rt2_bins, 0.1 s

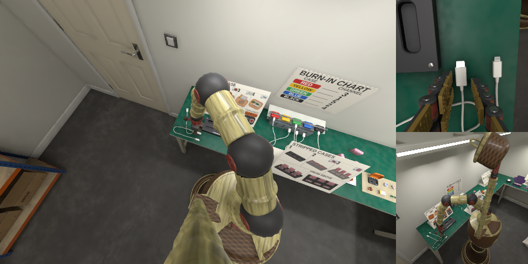R 414 369 23, 0 0 -100, -100 0 0, 27. Base. Camera 30 218 1092, 34 12 -93, 35 -94 0

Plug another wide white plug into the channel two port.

0 128 128 128 128 128 128 202 128 128 128
